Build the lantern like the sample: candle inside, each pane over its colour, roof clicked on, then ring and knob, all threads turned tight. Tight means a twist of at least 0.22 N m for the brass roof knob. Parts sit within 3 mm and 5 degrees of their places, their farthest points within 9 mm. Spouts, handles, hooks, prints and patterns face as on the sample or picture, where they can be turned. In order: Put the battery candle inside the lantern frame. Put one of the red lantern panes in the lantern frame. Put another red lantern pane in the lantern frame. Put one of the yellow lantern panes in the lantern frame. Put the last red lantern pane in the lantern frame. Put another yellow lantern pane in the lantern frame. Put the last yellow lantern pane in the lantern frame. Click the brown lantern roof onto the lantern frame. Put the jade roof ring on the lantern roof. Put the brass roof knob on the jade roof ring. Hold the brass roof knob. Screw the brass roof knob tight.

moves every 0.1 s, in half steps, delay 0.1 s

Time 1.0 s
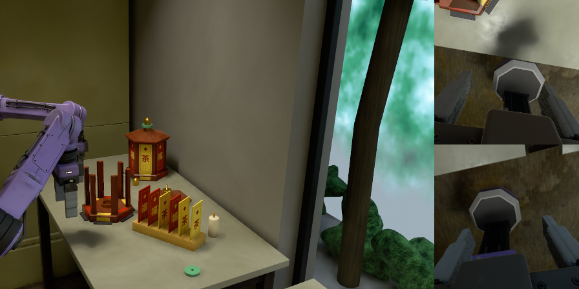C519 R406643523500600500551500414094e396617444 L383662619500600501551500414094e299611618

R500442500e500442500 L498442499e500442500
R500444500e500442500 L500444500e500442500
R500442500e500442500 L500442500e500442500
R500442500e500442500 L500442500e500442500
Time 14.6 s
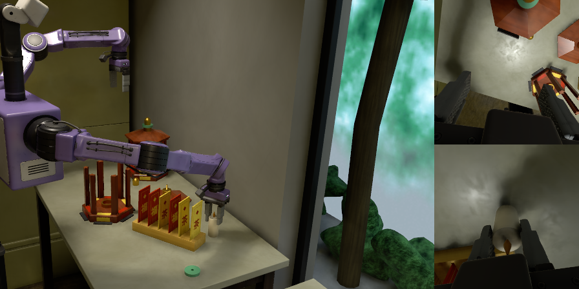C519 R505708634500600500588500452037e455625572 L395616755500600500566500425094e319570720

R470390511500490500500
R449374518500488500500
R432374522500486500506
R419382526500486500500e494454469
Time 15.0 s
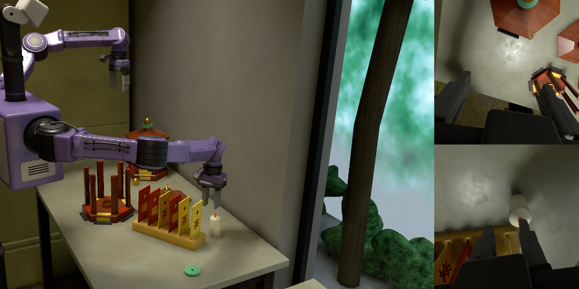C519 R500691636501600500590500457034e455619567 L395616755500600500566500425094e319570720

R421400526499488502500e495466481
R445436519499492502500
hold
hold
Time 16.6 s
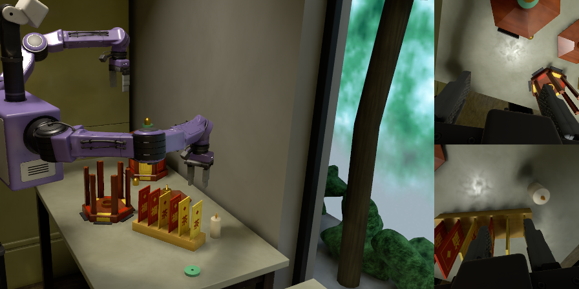C519 R489676639500600500593500464061e454612563 L395616755500600500566500425094e319570720

R579510467500472500500
R587532463500464500500
R579560467500462500500
R558586478500460500500e506542521
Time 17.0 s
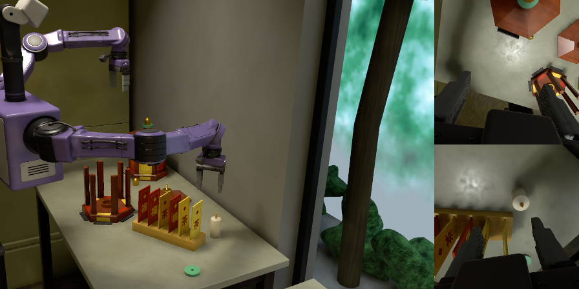C519 R499677635500600500597500476066e454613565 L395616755500600500566500425094e319570720

R534600487500462500500e502550520
R515590494501468498500
R504568498501478498500
R501540498501486498500
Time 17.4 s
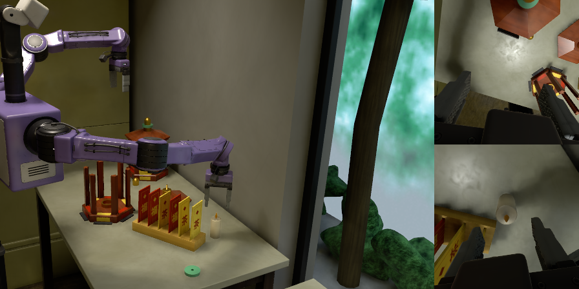C519 R507693632499600500600501498066e455620568 L395616755500600500566500425094e319571720

hold
hold
hold
hold
R499518502
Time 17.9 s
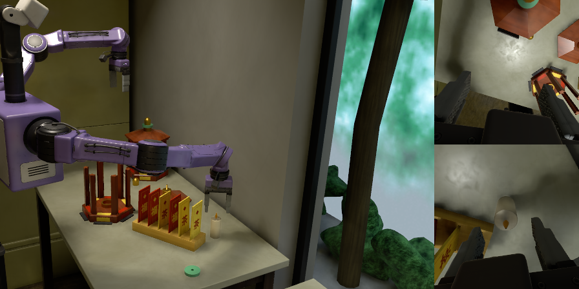C519 R507697632500600500600500503066e455622569 L395616755500600500566500425094e319571720

R497538500
R496558502498500499500
R499564502
R499554502
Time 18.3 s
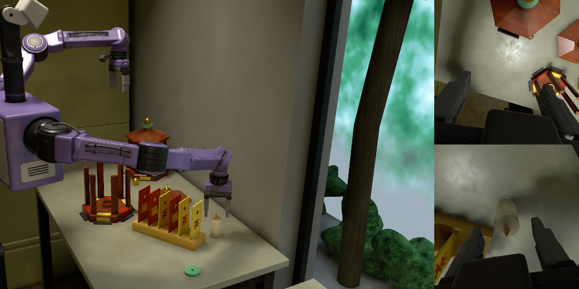C519 R507701632500600500600500503066e455624570 L395616755500600500566500425094e319571720

R500536500
hold
R500506500
hold
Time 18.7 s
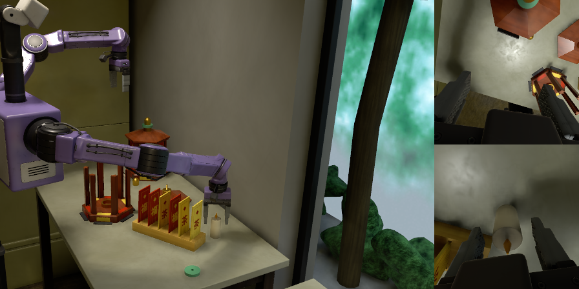C519 R506708632500600500600500503066e455626572 L395616755500600500566500425094e319571720

R500500500500500500468
hold
hold
hold
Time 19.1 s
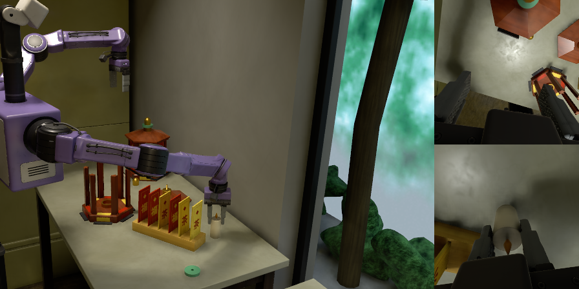C519 R506709632500600500600500503037e455626572 L395616755500600500566500425094e319571720

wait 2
R498480499
R497456500
R485418506e499470473
R466390513e498460465
R445374519e498454459
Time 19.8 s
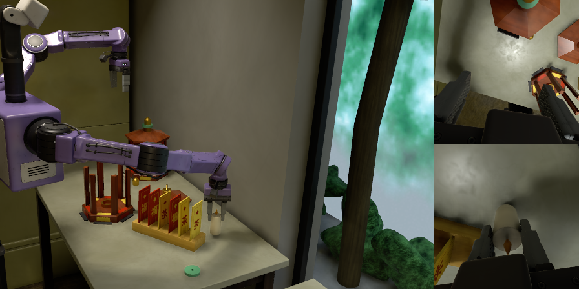C519 R506705632500600500600500503037e455624570 L395616755500600500566500425094e320571720

R429372527
R418378530
R411382533
R404388535
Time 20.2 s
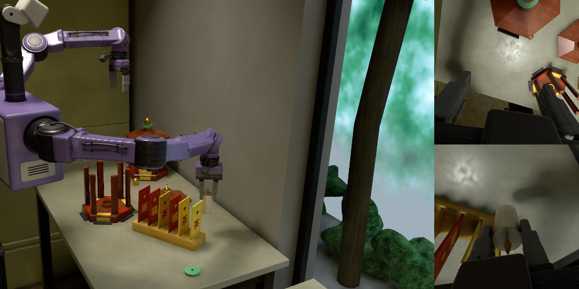C519 R498686635501600500600499503037e454616564 L395616755500600500566500425094e319570720

R397396537e495458493
R386412541e496464499
R378430544e498470509
R367452548e499470517
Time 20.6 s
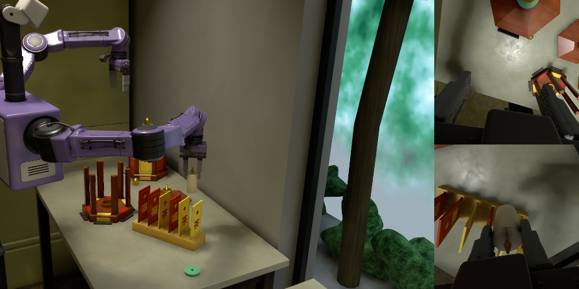C519 R480666642501600500600499503037e454609562 L395616755500600500566500425094e319570720

R363466550e500470528
R359476552e501472537
R357480550e500470547
R356482552e500470557
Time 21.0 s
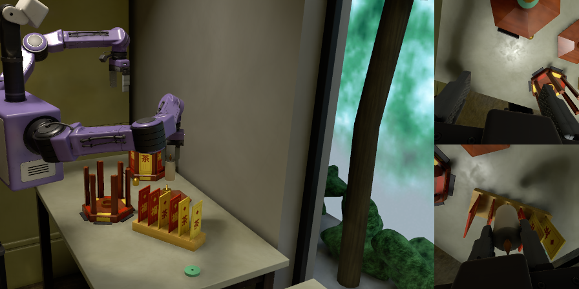C519 R462660648501600500600499503037e453605565 L395616755500600500566500425094e319570720

R357484550e498470566
R357486550
R357490550
R359492552
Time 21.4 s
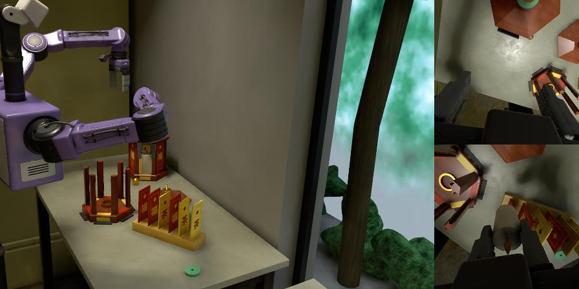C519 R436657657501600500600499503037e453600575 L395616755500600500566500425094e319570720

R359498552e479468594
R360506550e474478600
R368522547e471490601
R397556537e480510584
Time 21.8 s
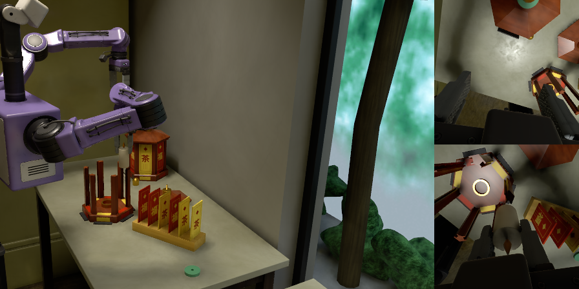C519 R414656665501600499600499503037e450594590 L395616755500600500566500425094e319570720

R430590525e489538569
R464616512e502560548
R485628506e509568530
R497634500e507576526
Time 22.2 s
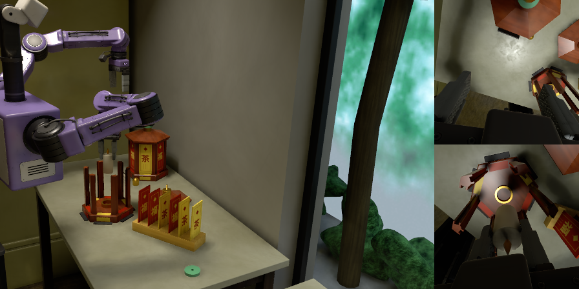C519 R400668670501600499600499503037e447597603 L395616755500600500566500425094e319570720

R500632500e505576522
R500614500e503568518
R500590500
R501554498
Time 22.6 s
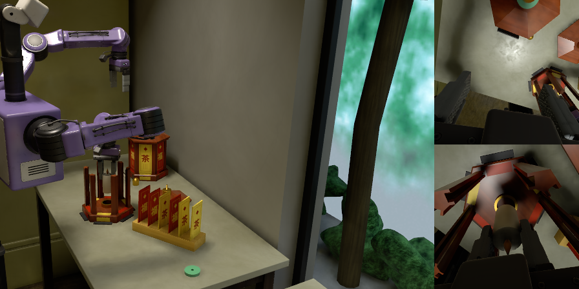C519 R399689670500600499600500503037e448609607 L395616755500600500566500425094e319570720

R501528498
R501508498
hold
hold
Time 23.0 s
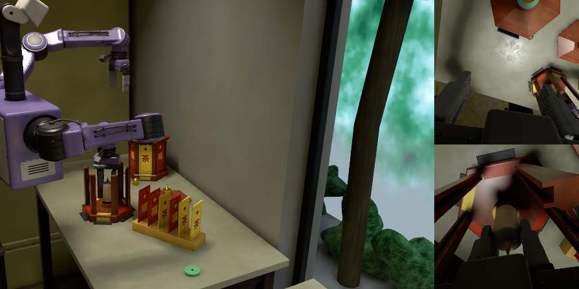C519 R399696670500600500600500503037e448613608 L395616755500600500566500425094e319570720

R498502499
R498506496
R497512495
R498516496
R498522499
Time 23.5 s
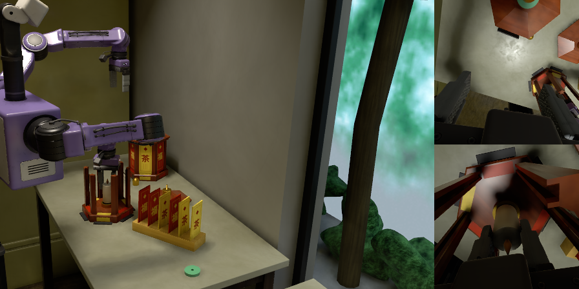C519 R399697670500600500600500503037e448613608 L395616755500600500566500425094e319570720

R500524500
R500520500
R500514500
hold
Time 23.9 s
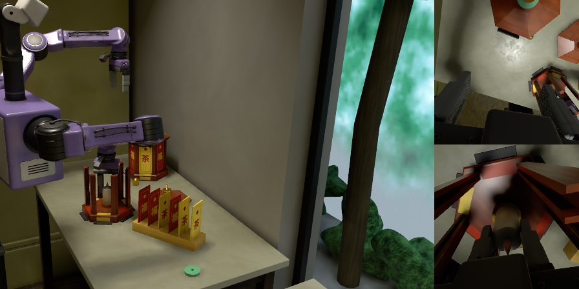C519 R399701670500600500600500503037e448615609 L395616755500600500566500425094e319570720

hold
hold
R500500500500500500519
hold
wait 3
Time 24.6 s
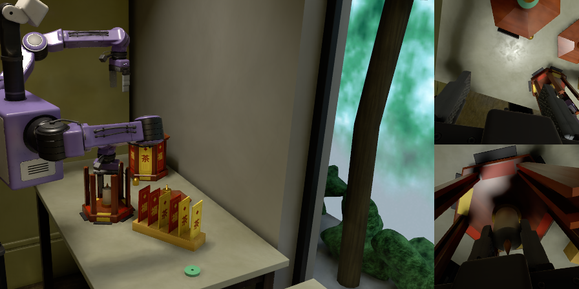C519 R399701670500600500600500503037e448615609 L395616755500600500566500425094e319570720

hold
R498490499
R498472499e502490494
R500440500500502500500e503472490
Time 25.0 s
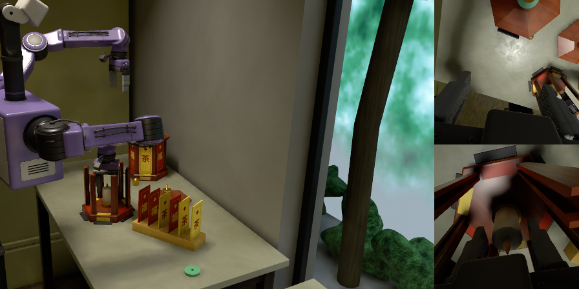C519 R399700670500600500600500503056e448615609 L395616755500600500566500425094e319570720

R500406500e503452484
R504380498500508500500e502428476
R508366494500518500500e500416466
R527376480500526500500e504422449
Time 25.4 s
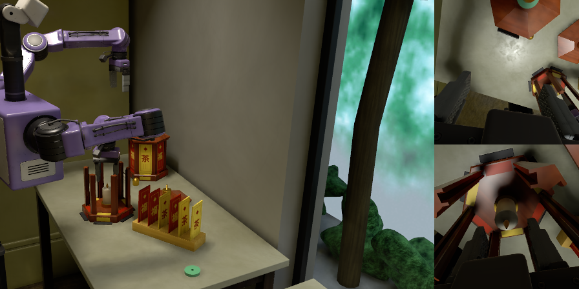C519 R399686670500600500600500500056e448609606 L395616755500600500566500425094e319570720

R557404459500532500500e514444421
R585440438499534502500e523468394
R607470425499534502500e527492377
R616490417499534502474e522506370
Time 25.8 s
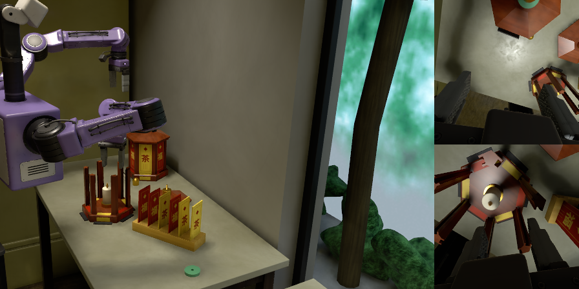C519 R408671664500600501599500483056e450598595 L395616755500600500566500425094e319570720

R617502415500534500500e515516369
R616510417498534499500e507522376
R614520418498534499500e500532381
R598532428497530500500
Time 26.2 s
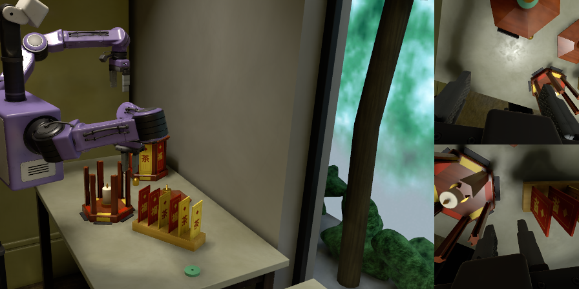C519 R427671651500600501594500465030e453600574 L395616755500600500566500425094e319570720

R572542448497526500500
R542540468498518499500
R520526485
R507512495
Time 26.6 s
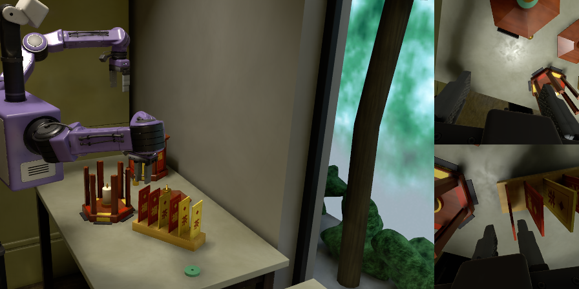C519 R438676643500600500589500454030e453605562 L395616755500600500566500425094e319570720

hold
hold
hold
R500516500
R498532499500498500500
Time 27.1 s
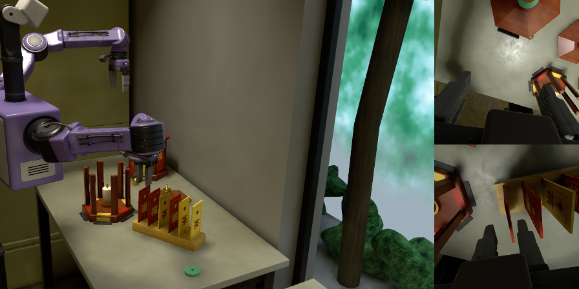C519 R439677642500600500588500452030e453606561 L395616755500600500566500425094e319570720

R498548499
R498552499
R501544498
R500530500
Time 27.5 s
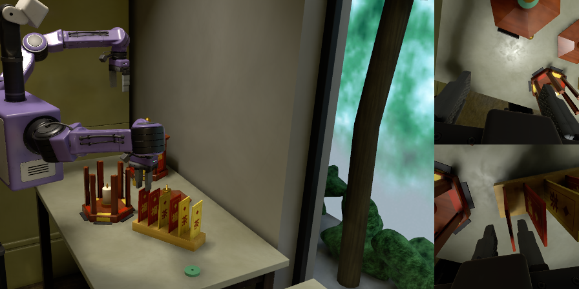C519 R439683642500600500588500453030e453607562 L395616755500600500566500425094e319570720

hold
R500506500
hold
R500500500500500500470
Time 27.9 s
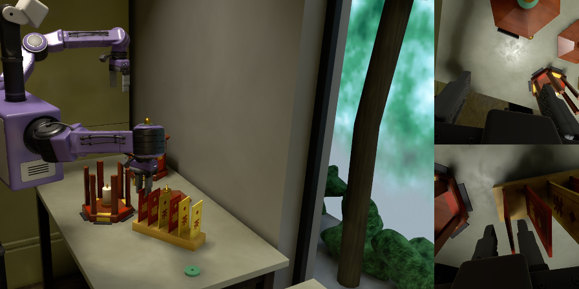C519 R439687642500600500588500453030e454609563 L395616755500600500566500425094e319570720

hold
hold
hold
hold
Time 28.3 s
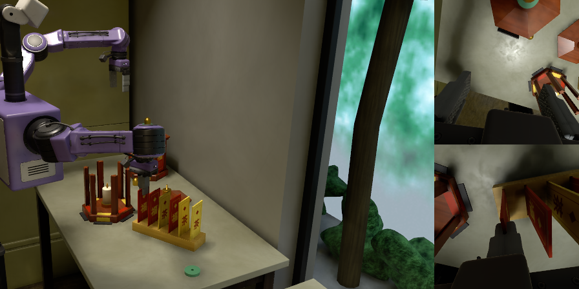C519 R439687642500600500588500453002e454609563 L395616755500600500566500425094e319570720

hold
R498480499
R498456499e496486489
R500416500e493474484
R496384502e490462484
R485364511503500500500
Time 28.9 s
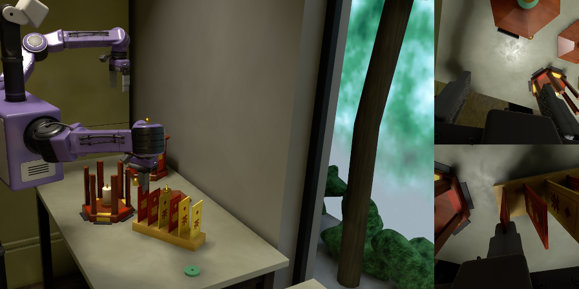C519 R439682642500600500588500453002e453607561 L395616755500600500566500425094e319570720

R473358520504500498500
R463358526504500498500
R456360531505500497500e484432523
R448366535505500497500e482432532
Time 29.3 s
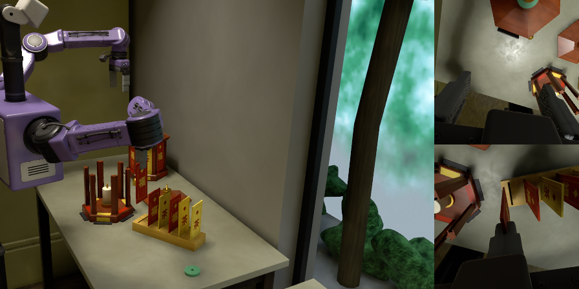C519 R436663644501600502588500452002e451598561 L395616755500600500566500425094e319570720

R436378543505500497500e480432543
R417408556505500497500e478432565
R402444565505500497500e476438579
R413484558e484460573
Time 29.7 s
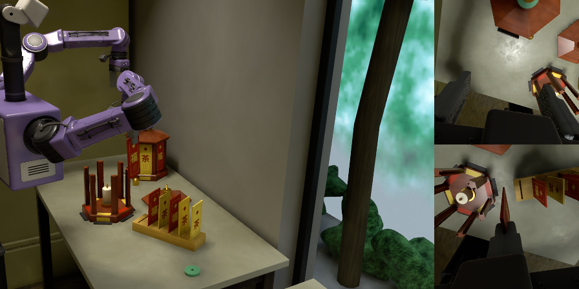C519 R426639651503600505588500452002e448586567 L395616755500600500566500425094e319570720

R436510543506500499500
R465518523
hold
hold
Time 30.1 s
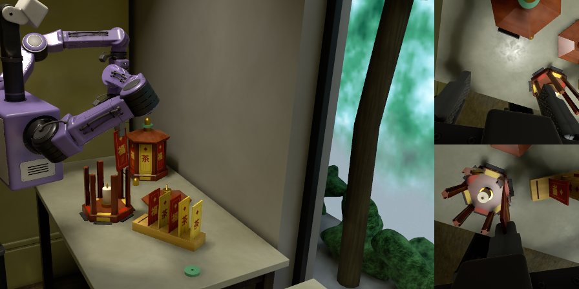C519 R414638659504600507588500452002e445581577 L395616756500600500566500425094e319570720

R500500500500500500500
hold
R499500502
R500504500
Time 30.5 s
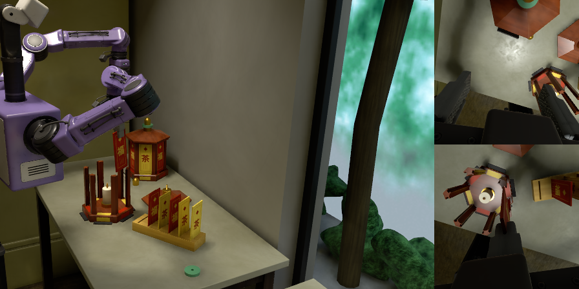C519 R414639659504600508588500452002e446581578 L395616755500600500566500425094e319570720

R501512498
R501516496
R498518493
R498520496499500502500
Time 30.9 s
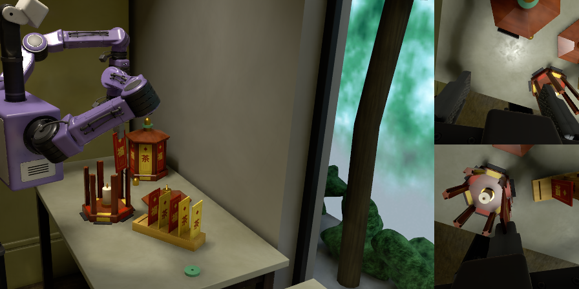C519 R414640659504600508588500452002e446582578 L395616755500600500566500425094e319570720

R500522503495500503500
R504534511491500505500
R507550516486500507500
R508574515486500507500e514532540
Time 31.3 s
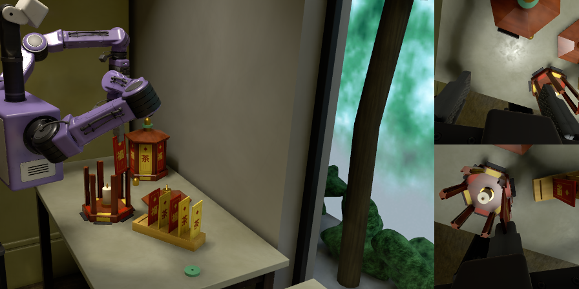C519 R414644659503600506588500452002e446583579 L395616755500600500566500425094e319570720

R505602509e519546537
R503624505e523560532
R502638501e523566529
R498632499e520566527
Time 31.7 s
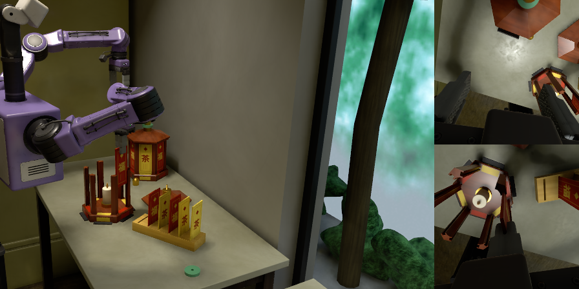C519 R415658661500600500588500452002e449589586 L395616755500600500566500425094e319570720

R498614499e516558521
R498586499e510544516
R500556500
R500530500500500500527
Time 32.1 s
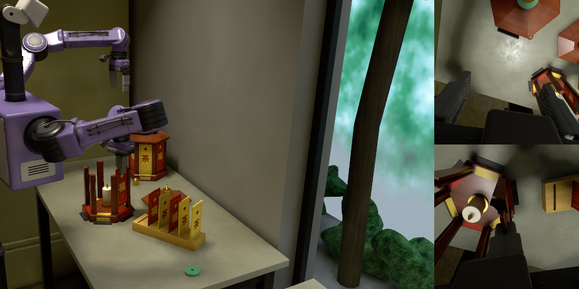C519 R415678661500600500588500452002e452599590 L395616755500600500566500425094e319570720

hold
hold
hold
hold
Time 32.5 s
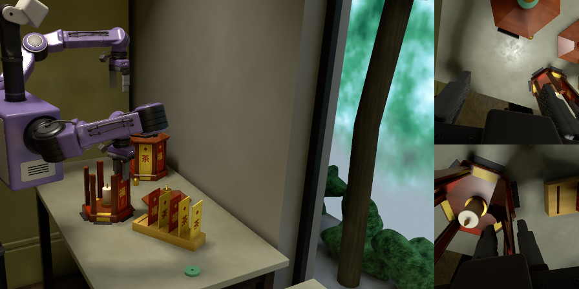C519 R415682661500600500588500453029e452600590 L395616755500600500566500425094e319570720

hold
hold
R500482500
R503462497
R520440485e499476463
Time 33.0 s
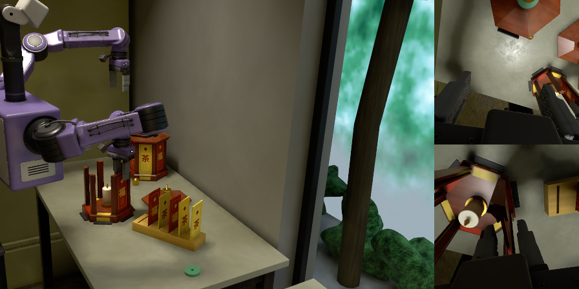C519 R415681661500600500588500452029e452600590 L395616755500600500566500425094e319570720

R542432468e502478434
R572448448e507494407
R591472430e507510391
R606498422e506526383
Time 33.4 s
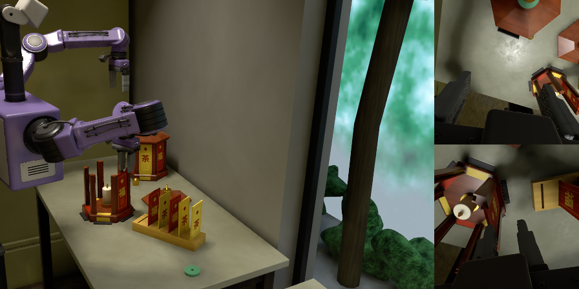C519 R422671656500600500588500453029e452597582 L395616755500600500566500425094e319570720

R609512419e501536386
R610520420e494540394
R603524422e490542406
R581530440e491536430
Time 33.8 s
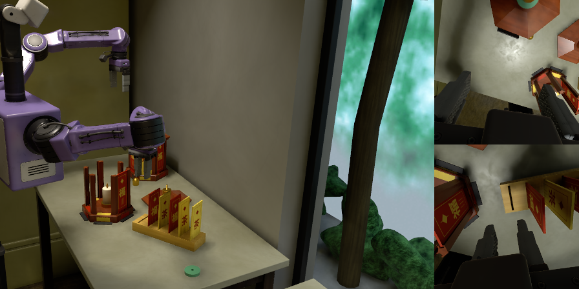C519 R439672643500600500588500452029e453602564 L395616755500600500566500425094e319570720

R554534459e493524458
R528528479
hold
hold
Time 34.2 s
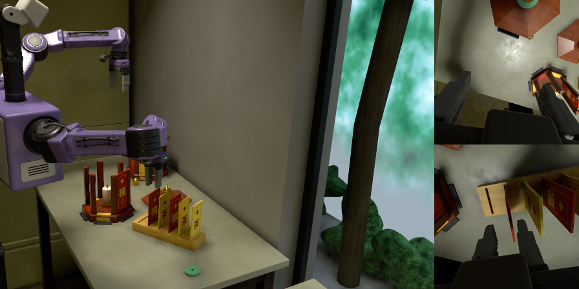C519 R448677637500600500588500452029e451606554 L395616755500600500566500425094e319570720

hold
R500500500500502500500
hold
R500500500
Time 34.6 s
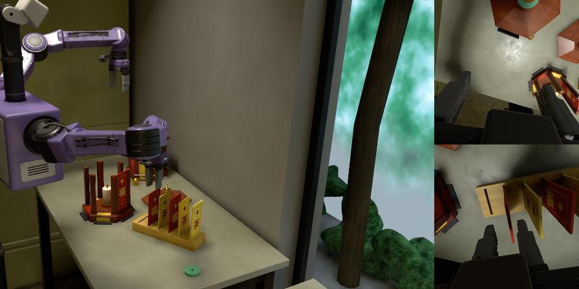C519 R449677637500600500588500452029e451607554 L395616755500600500566500425094e319570720

hold
R498508499
R498522499
R498540499500498500500
R498552499
